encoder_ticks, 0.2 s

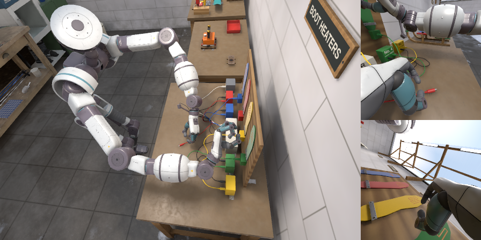R joints 80 41 -41 54 5 58 13, 987 -355 316, 91 39 16, -37 57 73, 10, tips 24 36 133, 26 80 136, 9 54 92. L joints 124 7 -128 80 -17 21 152, 690 -249 44, -42 -27 -87, -55 83 1, 11, tips 24 -36 133, 26 -80 135, 9 -54 93. Torso joints 444. Base. Camera 874 -929 1127, -18 60 -78, 98 14 -11
2959,2509,1584,2665,2109,2710,2200,10,24,36,133,26,80,136,9,54,92,3463,2124,590,2956,1855,2290,3777,11,24,-36,133,26,-80,135,9,-54,93,444,0,0,2048

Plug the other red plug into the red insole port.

2959,2509,1584,2665,2109,2710,2200,10,24,36,133,26,79,136,9,54,92,3463,2122,589,2959,1855,2286,3777,11,24,-36,133,25,-80,135,9,-54,93,444,0,0,2048
